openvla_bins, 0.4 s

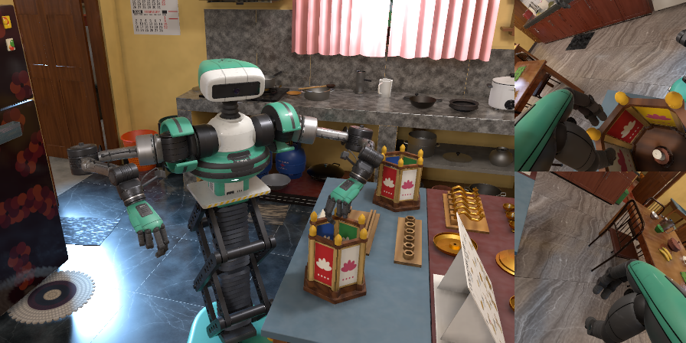R -282 212 1269, 1 91 40, 67 29 -68, 34, tips 15 22 124, 24 71 125, 6 71 125, -10 40 66, -21 39 60. L 265 149 1495, 1 91 41, 86 -22 46, 41, tips 14 -19 125, 23 -75 125, 6 -75 126, -10 -40 67, -21 -39 60. Base. Camera 1031, -2 -92 -40

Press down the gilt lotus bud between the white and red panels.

128 128 128 128 128 128 92 128 128 128 128 128 128 128 128 128 128 128 128 128 128 128 123 143 94 127 122 125 109 128 128 128 128 128 128 128 128 128 128 128 128 128 128 128 128 128 128
